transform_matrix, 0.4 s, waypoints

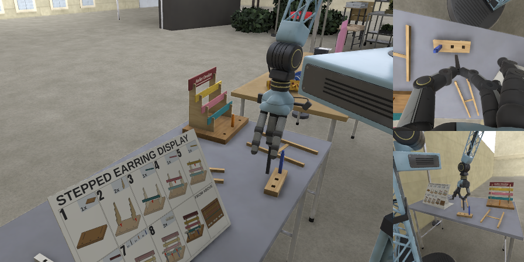R 430 59 181, -4 5 -100, -61 79 6, 1, tips 0 -14 175, 30 95 176, 0 11 177, -30 98 175. Base. Camera -296 690 662, 81 -39 -44, -43 -90 1
matrix: -0.792 -0.609 -0.038 0.430 -0.610 0.791 0.046 0.059 0.003 0.060 -0.998 0.181; gripper: 0.001; thumb: 0.000 -0.014 0.175; index: 0.030 0.095 0.176; middle: 0.000 0.011 0.177; ring: -0.030 0.098 0.175
base: 0.000 0.000 0.000

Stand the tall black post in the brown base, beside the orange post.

matrix: -0.792 -0.609 -0.050 0.532 -0.611 0.790 0.053 0.053 0.007 0.073 -0.997 0.181; gripper: 0.000; thumb: 0.000 0.006 0.165; middle: 0.000 -0.020 0.160; ring: -0.030 0.095 0.176
base: 0.000 0.000 -0.001
